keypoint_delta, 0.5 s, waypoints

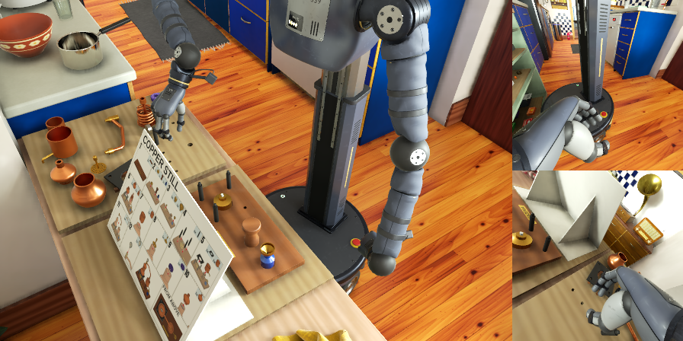R -243 836 1022, -1 100 -2, -59 -2 -81, 31, tips 15 24 124, 24 70 125, 6 70 125, -10 40 66, -22 39 60. L 404 1174 853, 55 79 29, 48 -1 -88, 37, tips 15 -21 124, 21 -72 126, 4 -73 125, -13 -73 121, -28 -75 109. Base. Camera 1758, 0 70 72, 100 0 0

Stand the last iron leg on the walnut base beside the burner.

R424519568505498498498501516t500501500i500499500m500499500r500500500l500500500 L500500500502500496498500504t500500500i500500500m500500500r500500500l500500500 B500500500
